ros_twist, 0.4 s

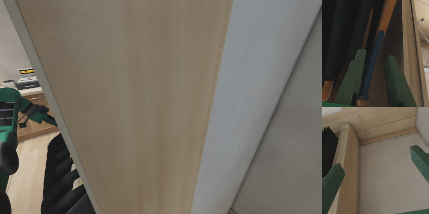R 410 -250 1301, 38 0 -93, 0 100 0, 104. L 110 948 1326, 53 9 -84, -13 99 3, 29. Base. Head 57 29. Camera 249 77 1798, 47 74 -48, 84 -54 0

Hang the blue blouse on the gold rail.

right_twist: {linear: {x: 0.000, y: 0.000, z: 0.000}, angular: {x: 0.00, y: 0.00, z: 0.00}}
right_gripper: {position: 0.104}
left_twist: {linear: {x: -0.101, y: -0.081, z: 0.116}, angular: {x: -0.01, y: -0.17, z: 0.08}}
left_gripper: {position: 0.080}
cmd_vel: {linear: {x: 0.000, y: 0.000}, angular: {z: 0.000}}
head: {pan: 0.00, tilt: 0.00}
